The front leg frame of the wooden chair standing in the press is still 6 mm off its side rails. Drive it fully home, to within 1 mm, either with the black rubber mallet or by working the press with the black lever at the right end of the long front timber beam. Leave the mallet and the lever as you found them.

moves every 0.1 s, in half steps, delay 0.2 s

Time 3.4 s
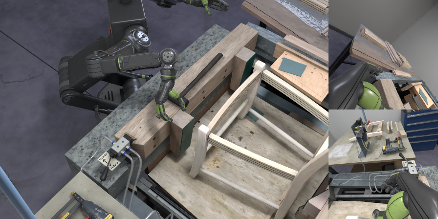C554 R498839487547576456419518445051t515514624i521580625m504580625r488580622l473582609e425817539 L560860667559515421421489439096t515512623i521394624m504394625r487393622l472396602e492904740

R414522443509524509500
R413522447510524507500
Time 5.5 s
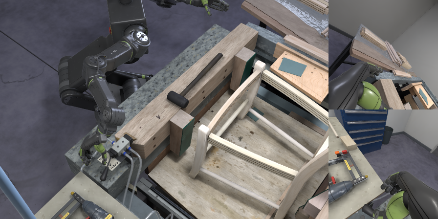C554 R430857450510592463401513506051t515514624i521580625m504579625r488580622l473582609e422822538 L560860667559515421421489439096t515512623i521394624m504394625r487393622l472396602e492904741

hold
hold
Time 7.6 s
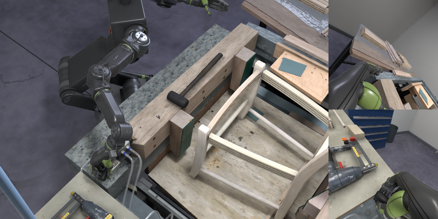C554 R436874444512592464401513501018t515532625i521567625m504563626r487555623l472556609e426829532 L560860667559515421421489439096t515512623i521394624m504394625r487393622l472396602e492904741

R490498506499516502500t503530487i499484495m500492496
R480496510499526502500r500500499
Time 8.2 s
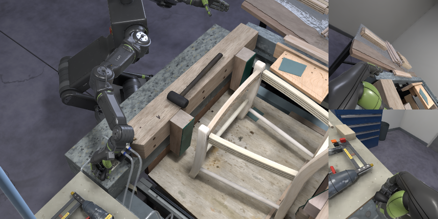C554 R434874444505592462403514521014t515532624i521563624m504559624r488557621l472561609e430830531 L561860666559515421422489439096t515512623i521394624m504394625r487393622l472396602e492904741

R469494527501542503500t503530487r499500500
R474494527499540502500i499487496
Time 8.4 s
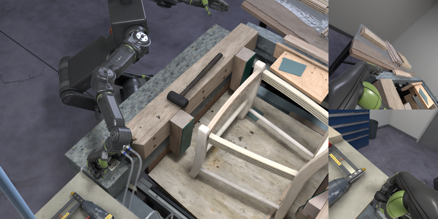C554 R429874447499592462408514536014t515533624i521564625m504559624r488556621l472560609e432831529 L560860666559515421421489439096t515512623i521394624m504394625r487393622l472396602e492904741

R474494530500542500500r500501500
R474494532502542501500
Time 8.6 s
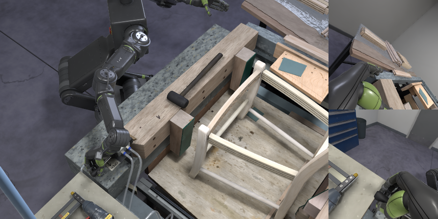C554 R426874449493592462414513550013t516533624i521564625m505559625r488556621l472560609e433831529 L560860667559515421421489439096t515512623i521394624m504394625r487393622l472396602e492904741

R478494532502538501500
R482494529499534502500i500487496r500499500e518496495
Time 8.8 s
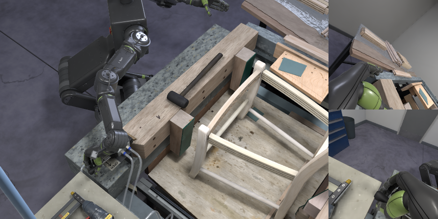C554 R423874451487592464423514562013t516533624i520564625m505559625r488556621l472560609e436832528 L560860666559515421421489439096t515512623i521394624m504394625r487393622l472396602e492904741

R486494524499526502500e517492497
R490494520500518500500e513496495
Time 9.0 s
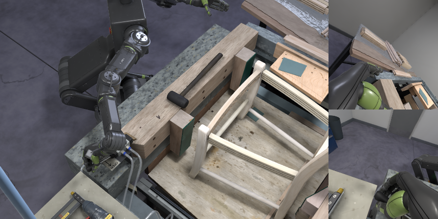C554 R421874454481592467434513574013t516533624i520564625m505559625r488556621l472560609e437832527 L560860667559515421421489439096t515512623i521394624m504394625r487393622l472396602e492904741

R494494513500512500500e511500496
Rt502530487r500501500
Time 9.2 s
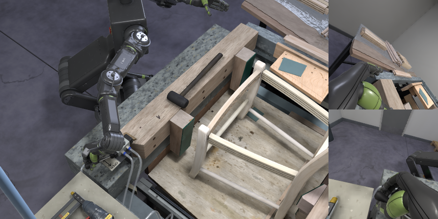C554 R420874456480592468438513577013t516533624i520564625m505559625r488556621l472560609e438831527 L560860667559515421421489439096t515512623i521394624m504394625r487393622l472396602e492904741

hold
hold
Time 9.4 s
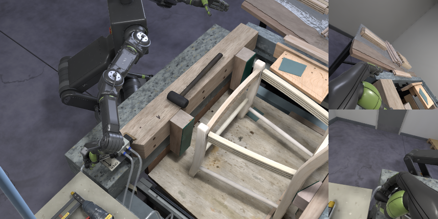C554 R420874456479592468440513579013t516533624i521564625m505559625r488556621l472560609e439831527 L560860666559515421421489439096t515512623i521394624m504394625r487393622l472396602e492904741

Rr500499500
hold
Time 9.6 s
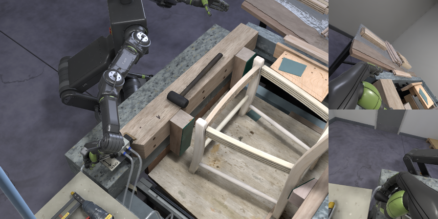C554 R420874456479592468440513579013t515533624i521564625m505559625r488557621l472560609e439831527 L560860666559515421422489439096t515512623i521394624m504394625r487393622l472396602e492904741

hold
hold
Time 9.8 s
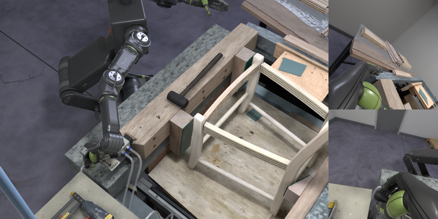C554 R420874456479592468440513579013t515533624i521564625m505559625r488556621l472560609e439831527 L560860666559515421422489439096t515512623i521394624m504394625r487393622l472396602e492904741

hold
hold
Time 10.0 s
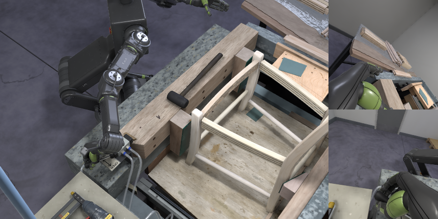C554 R420874456479592468440513579013t515533624i521564625m505559625r488556621l472560609e439831527 L560860666559515421422489439096t515512623i521394624m504394625r487393622l472396602e492904741

hold
hold
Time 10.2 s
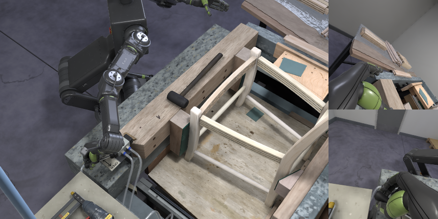C554 R420874456479592468440513579013t515533624i521564625m505559625r488556621l472560609e439831527 L560860666559515421422489439096t515512623i521394624m504394625r487393622l472396602e492904741

hold
hold
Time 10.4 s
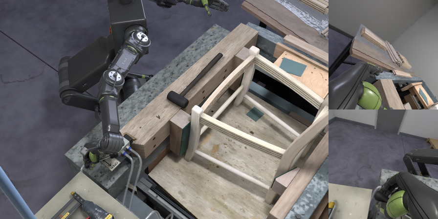C554 R420874456479592468440513579013t515533624i521564625m505559625r488556621l472560609e439831527 L560860667559515421422489439096t515512623i521394624m504394625r487393622l472396602e492904741

R499494502501490503500
R503494493501476503500
R508494484499468502500
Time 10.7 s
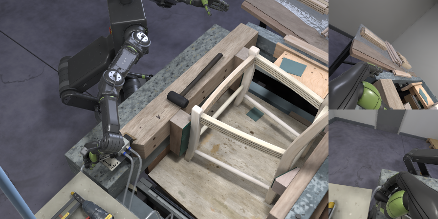C554 R420874456479592468440513579013t515533624i521564625m505559625r488556621l472560609e438831527 L560860667559515421422489439096t515512623i521394624m504394625r487393622l472396602e492904741

R514494476497464501500t501526488i500482494r500501500
R518494471497460501500t500524489i500479493m500490496r500500499
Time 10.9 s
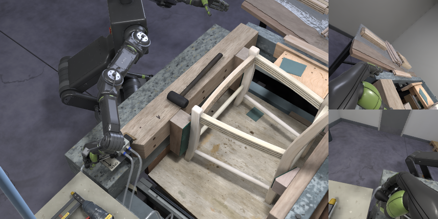C554 R421874455482593467432512572013t516536623i520567626m504561625r488556621l472560609e437830528 L560860667559515421421489439096t515512623i521394624m504394625r487393622l472396602e492904741

R521494470498460499500
R524494474498458499500r500496499
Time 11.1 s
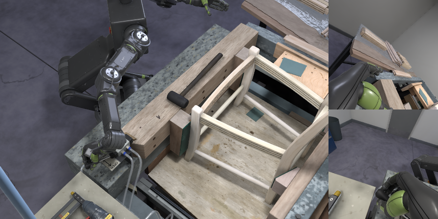C554 R422874453486592465423512563013t516537623i520569626m504562626r488557621l472560609e435829529 L560860667559515421421489439096t515512623i521394624m504394625r487393622l472396602e492904741

R525494476497458501500
R527494480497460501500
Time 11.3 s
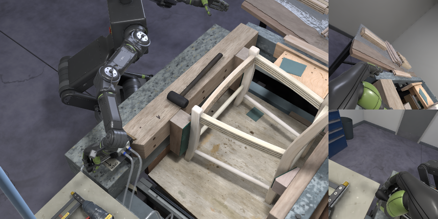C554 R425874450492593463415513552013t516537623i520568625m504561625r488557621l472560609e434827530 L560860666559515421421489439096t515512623i521394624m504394625r487393622l472396602e492904740

R529494481498460499500t500524489r501500500
R531494482498458499500
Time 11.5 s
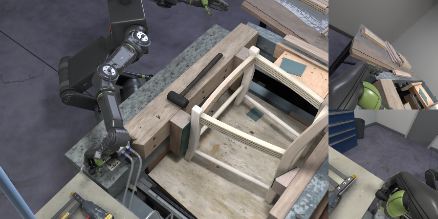C554 R428874447498593462407512535013t516537623i520568625m504561625r487556621l472560609e432826531 L560860667559515421421489439096t515512623i521394624m504394625r487393622l472396602e492904740

R534494485498458499500
R530494488498464499500
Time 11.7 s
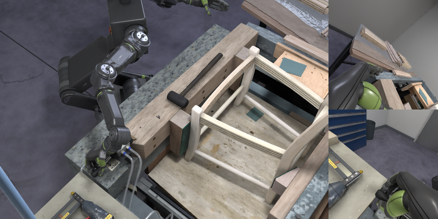C554 R430874446502593462404513525013t516537623i520568625m504561625r488556621l472560609e430826532 L560860667559515421421489439096t515512623i521394624m504394625r487393622l472396602e492904740

R529494492498468499500t499524489r500498499e484504506
R523494493499474502500
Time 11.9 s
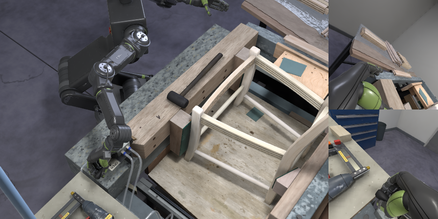C554 R433875445508593463402513512013t516537623i520568625m504561625r488557621l472560609e429825533 L560860667559515421421489439096t515512623i521394624m504394625r487393622l472396602e492904740

R515494496499482502500
R509494500498490499500
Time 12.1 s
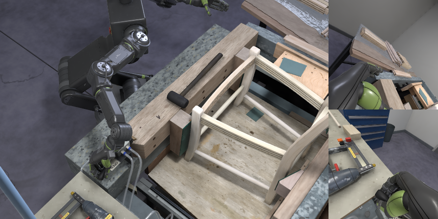C554 R436874444512592464401513501013t515536624i520567625m504561625r488556621l472560609e427825533 L560860667559515421421489439096t515512623i521394624m504394625r487393622l472396602e492904741

hold
hold
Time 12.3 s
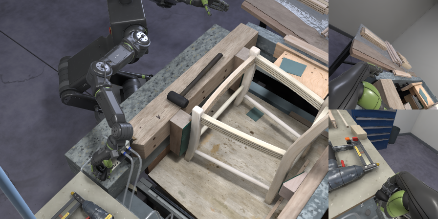C554 R437874444512593465401512497013t515536623i520567625m504561625r488556621l472560609e427825534 L560860667559515421421489439096t515512623i521394624m504394625r487393622l472396602e492904741

hold
R502494501500504500500t499522491i501483495m501492497
